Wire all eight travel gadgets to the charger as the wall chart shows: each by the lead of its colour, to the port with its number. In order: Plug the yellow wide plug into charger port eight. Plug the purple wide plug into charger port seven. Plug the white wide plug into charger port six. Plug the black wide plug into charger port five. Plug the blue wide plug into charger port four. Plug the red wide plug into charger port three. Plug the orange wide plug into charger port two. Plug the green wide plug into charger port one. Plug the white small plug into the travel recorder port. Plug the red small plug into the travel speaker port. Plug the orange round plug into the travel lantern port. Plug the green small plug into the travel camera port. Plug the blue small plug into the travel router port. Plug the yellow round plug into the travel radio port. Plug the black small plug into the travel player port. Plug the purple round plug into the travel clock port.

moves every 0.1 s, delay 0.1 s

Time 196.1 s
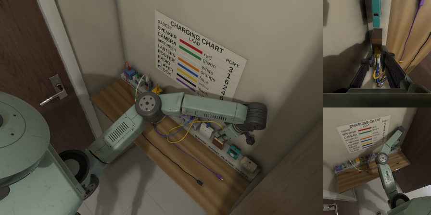C551 R565709380480593530428507431018e490663381

R502484493499500500500
R500476485496501496500
R494473477491501489500
R485480469486501485500
R476492462484501484500
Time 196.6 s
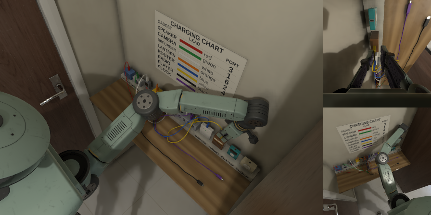C551 R565700374488596524428508431018e486659382

R469505457486500488500
R465515459490499496500
R466523461493499502500
R467528463495499504500
R471535468496500504500
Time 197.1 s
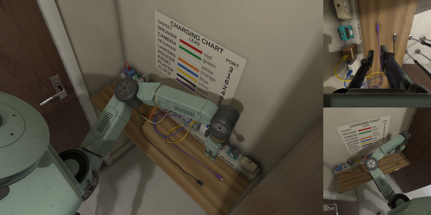C551 R549703352504600504429506430018e470661395

R478541477497500503500
R486541485
R493533493
R498520497499500501500
R500508500
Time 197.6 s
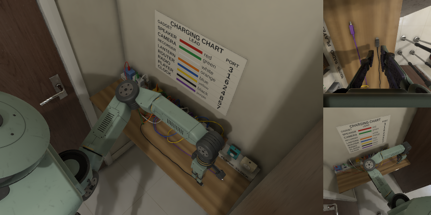C551 R539722341500600501429501429018e470668399

hold
hold
hold
R500508500500498500500
R499516500500496500500
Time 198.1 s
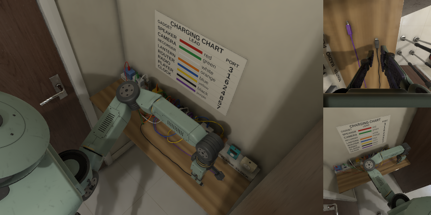C551 R539725341500600500429500429018e470669399

R499518500500496500500
R500516500500497500500
R500514500
R500511500
R500506500
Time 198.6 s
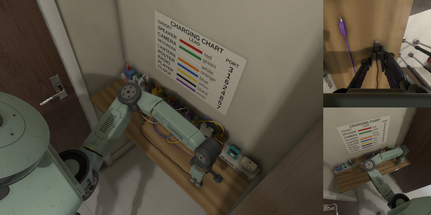C551 R538734341499600500433500426018e470673400

R500502500500500499492
hold
hold
hold
hold
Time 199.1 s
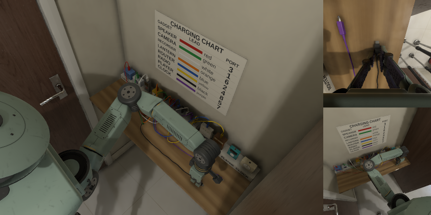C551 R538735341500600500433500426012e470673400

R500500500500500500497
R500498500500500500497
R500489500500499501497
R501480501500496501497
R506483506500485500497
R512490510500472501497
R515496512500465502497
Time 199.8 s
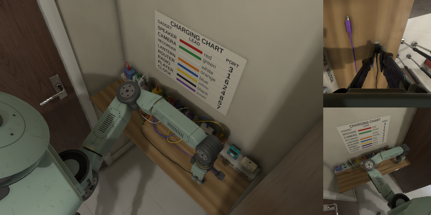C551 R539728342500600500442500419012e470670399

R517498512500461501497
R518500511500461501497
R520499511500460501500
R522500511501460501500e512502493
R523499511501460501500e514512495
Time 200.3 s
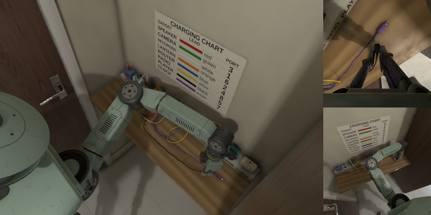C551 R549727348497600498510498401012e473665396

R524500512500462501500e514509494
R524502513500466501500
R519507510500476501500
R513512508501488500500
R506509505501496499500
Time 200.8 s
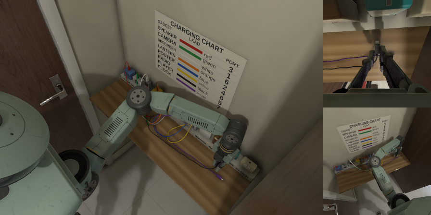C551 R561728355495600496568500427012e480669392

hold
hold
R500500499
hold
R500500500
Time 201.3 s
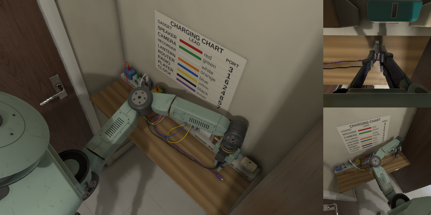C551 R563731356496600497571500429012e481670392

hold
hold
hold
R503501503
R507502506499500500500
R507502507
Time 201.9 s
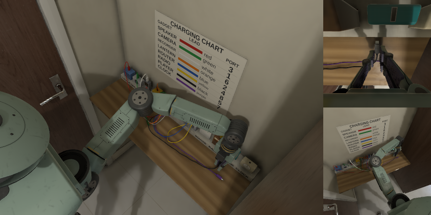C551 R564731357496600497571500429012e481670392

R506501505
R504499503
R502497502
R502495503501499499497
R502493503501499499497
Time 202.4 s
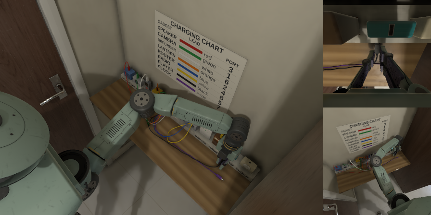C551 R565731359496600495571500429012e483671391

R503491503502500498500
R504491504503500497497
R505491506503499496505
R506492506504499496500
R506492507505500494500
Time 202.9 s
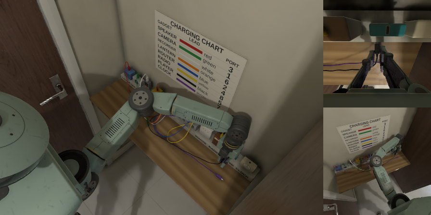C551 R566726359499600498571500429013e482669390

R506494507506500494500
R504497506
R501498502502500499490
R496490498501503499500
R492479493500509500500
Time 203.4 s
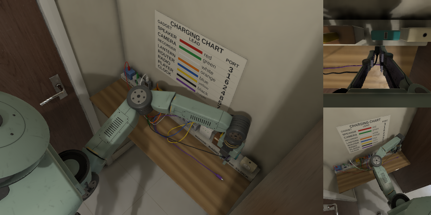C551 R568724361504600504570500429012e481666390

R492468493498521504500
R495463497497533507500
R500468501498539508500
R504476504500539509500
R508481506501540511500
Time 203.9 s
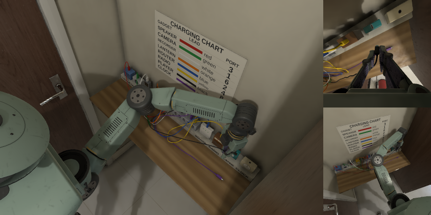C551 R565707360496600501524502403012e482662387

R511485506502540511500
R512486506502541511500
R513488506503540510500
R518496509506538509500e522497463
R523505512510534507500
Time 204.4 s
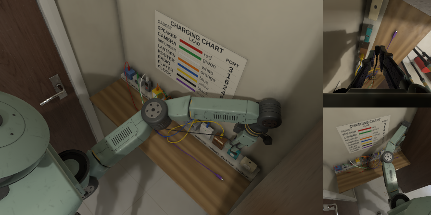C551 R572699363480597513451501413012e496662372

R520512511509523504500
R512517507506512501500
R505512504
R502504501501501500500
hold
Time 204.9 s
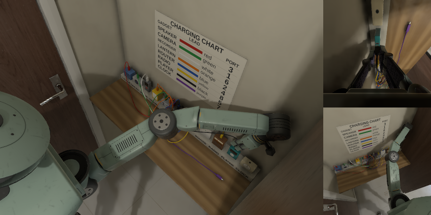C551 R579705367481594529428506431012e502664362

hold
hold
hold
hold
hold
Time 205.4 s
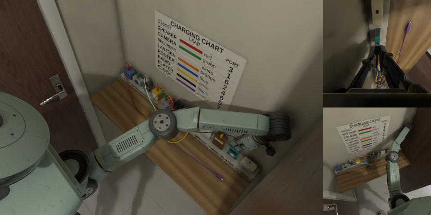C551 R579705367480594529428506431012e503664362

hold
hold
hold
R501504500505500504500
R501507499508500507500
R502506498506500505500e507502482
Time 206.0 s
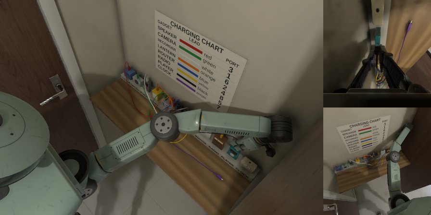C551 R579706367477592533428506431012e504665360

R500504500e502499495
R500502500
R500504500
R500506500
R500507500
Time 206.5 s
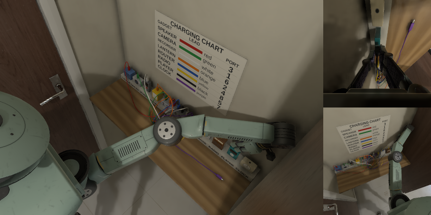C551 R579708367474590536428507431012e506666356

R500510500
R500513501
R500515502
R499516503
R500514502
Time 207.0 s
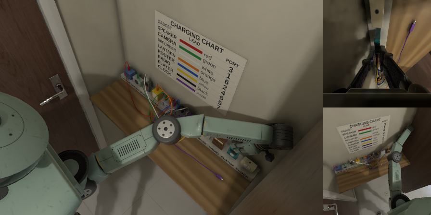C551 R579709367475590536428508431012e506666357

R501515501
R501516502
R501515502
R501510502
R501505501
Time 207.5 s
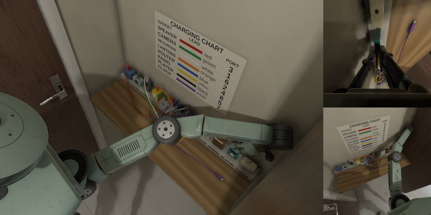C551 R579709367475590537428508431012e506667357

R501504500
hold
hold
R500504500500501500510
R500504500500501500509
hold
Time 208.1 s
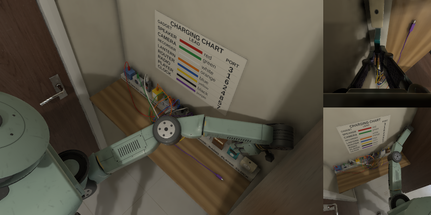C551 R579710367474589537427507432015e506667357

hold
R500494499
R498485498
R497478489496500496500
R498474475489501489500
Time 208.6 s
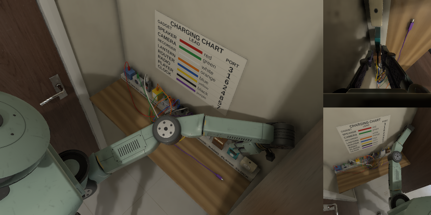C551 R578706366475590536427507432021e505665357

R493480469484501484495
R482492470481501482500
R473505476480500484500
R467520481485499492500e462502547
R466534486490499500500e478518535
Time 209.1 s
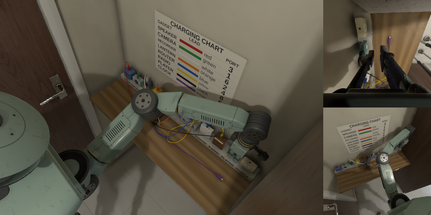C551 R570702351503600508429508430016e488657378

R474544490494499503500e490531528
R484547495496499503500
R492539498
R497526499
R500512500
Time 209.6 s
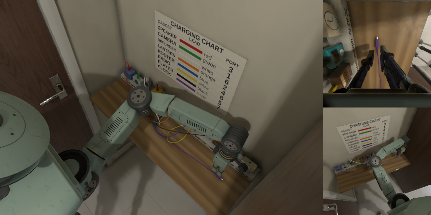C551 R560722347501600501429501429016e481668391

R500504500
R500500500
hold
R500502500
R500509500500498500500
R500516500500496500500
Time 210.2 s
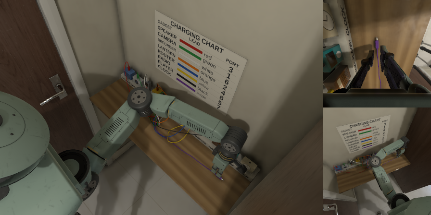C551 R560725347500600500429500429016e481670392

R500517500
R500516500500498500500
R500513500
R499510500
R500505500
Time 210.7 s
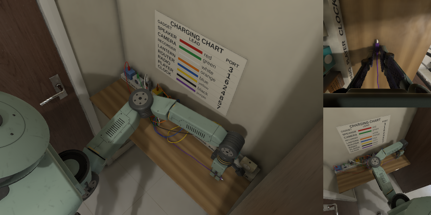C551 R560733347500600500433500426016e482673393

R500502500500500500493
R500500500
hold
hold
R500500500500500500497
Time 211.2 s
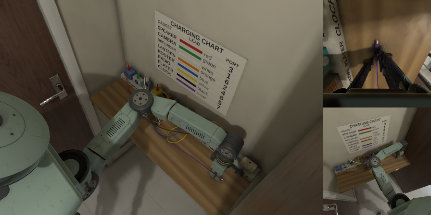C551 R560735347500600500433500426010e482674393

hold
R500497500
R500488500500499500500
R501480500500495500500
R503483498500483501500
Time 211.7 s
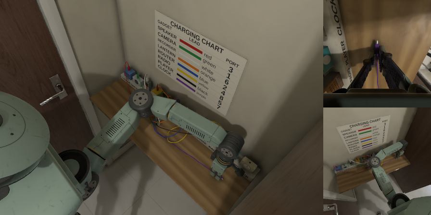C551 R560732347500600500433500426009e481673393

R505491496500471502500
R507497495500465502500
R509499494500462502500
R511500493500460502500
R513499493500460502500
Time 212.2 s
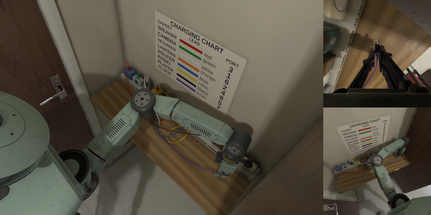C551 R563727345497600499480499402009e485668388

R514499493500460502500
R515499494500461502500
R517500495500462502500
R518502496500467501500
R515508499500477500500
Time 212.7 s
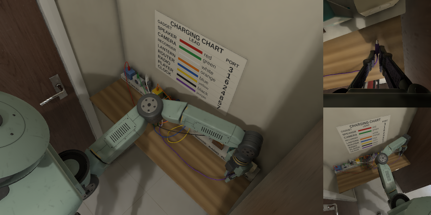C551 R571727342494600496552499415009e491667380

R510512502500488500500
R505509503500495500500
hold
hold
hold
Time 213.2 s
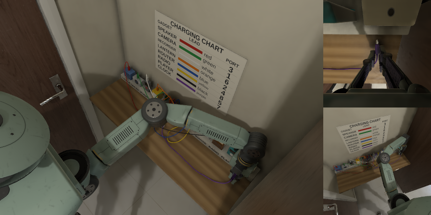C551 R576731342495600494571500430009e494669378

hold
R503501503
R506502506
R506503506
R505501505
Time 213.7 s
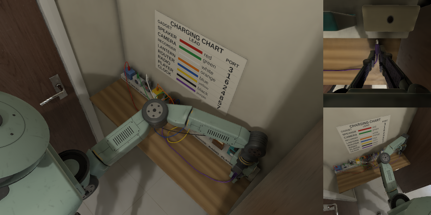C551 R577731344495600494571500429009e495669377

R503499503
R502497502
R502494502
R502492502501500499500
R502491503502500498500
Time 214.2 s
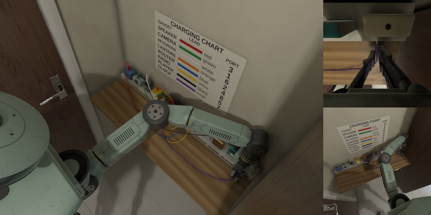C551 R578730345494600494570500429009e496670376

R503490504503500498500
R505490506504499496500
R507490508505499494500
R508492509506500494500
R508494510506500494506e497497502
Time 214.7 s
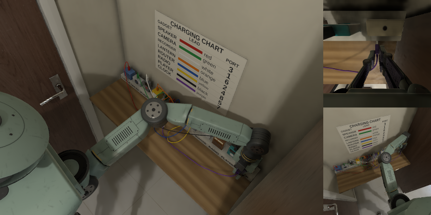C551 R580725346500600499570500429010e495666376

R505497507504500495500e498503505
R501498502502499498490e499505504
R497491496501495500500
R494481491499490501500
R495472489497479502500
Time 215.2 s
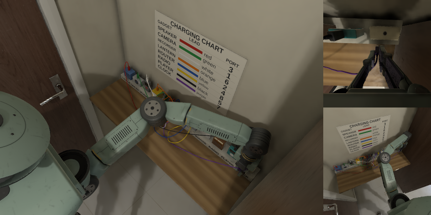C551 R580721347504600504574500433009e494666377

R499470491494467503500
R504474496492461502500
R508480501491460501500
R510485505490461500500
R510486506489460499500e496503507
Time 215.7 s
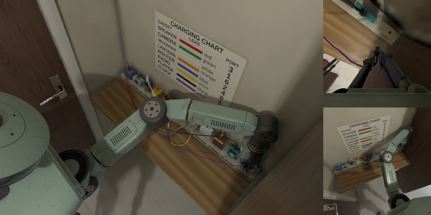C551 R582707344502600492600498491009e495661372

R510487508489460498500e494505512
R510490510490461498500e490503514
R515497514490463494500e486500518
R518506516492468491500
R514513514495478492500
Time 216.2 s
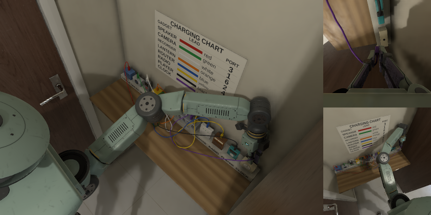C551 R589703350520596480580496560009e490662379

R508517508498489495500
R504512503
R501504501500499499500
hold
hold
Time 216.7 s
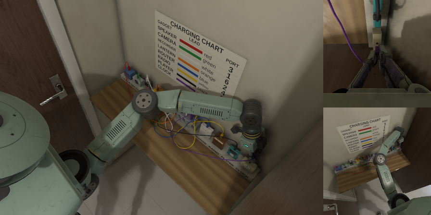C551 R592708353529594481569493572009e486663384

hold
R500503501498500498500
R500505501496500496500
R499505501
R499504500
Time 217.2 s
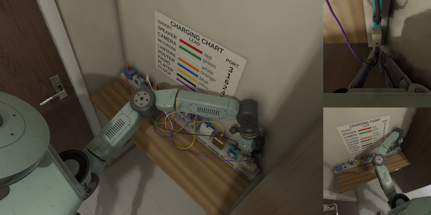C551 R592710354533592478568493573009e484664386

R500504499
R500504501
R500505501
R500506501
R501510500500500500500
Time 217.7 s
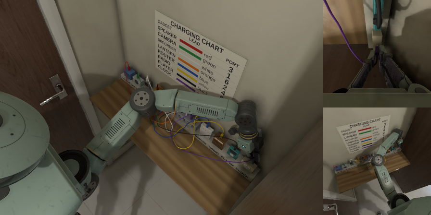C551 R592711354533592478568493573009e484665387

R501514500
R501515500
R501517501
R502518500
R503518499
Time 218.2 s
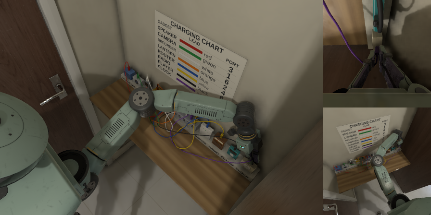C551 R592713354534591477568492573009e483666388

hold
R502514500
R501508500
R500503501
R500502501
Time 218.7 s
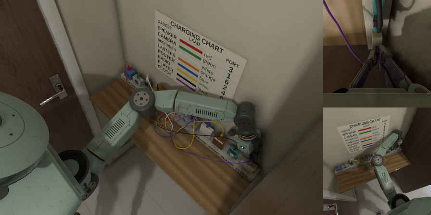C551 R592713354533591477568493573009e484666388

hold
R500501500
hold
R500501500500500500510
R500501500500500500509
R500501500
hold
